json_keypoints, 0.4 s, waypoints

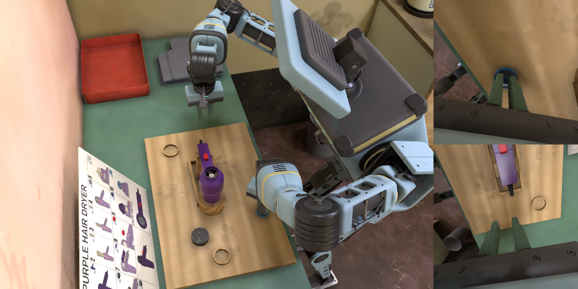R 469 -192 235, 0 -1 -100, 100 -8 0, 22. L 357 88 41, 0 1 -100, 72 -70 -1, 11. Base. Camera 711 700 1183, -20 -61 -76, -95 30 0
{"right": {"points": [469.3, -190.6, 354.5, 447.7, -190.2, 234.6, 489.9, -193.6, 234.4]}, "left": {"points": [357.4, 87.6, 160.6, 368.1, 77.4, 40.5, 346.0, 99.0, 40.7]}, "base": [0.0, 0.0, 0.000]}

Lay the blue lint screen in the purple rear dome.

{"right": {"points": [469.1, -190.6, 354.6, 447.6, -190.2, 234.7, 489.7, -193.5, 234.6]}, "left": {"points": [400.3, 67.8, 311.4, 410.5, 58.2, 191.3, 389.6, 78.6, 191.5]}, "base": [-0.2, 0.0, 0.000]}
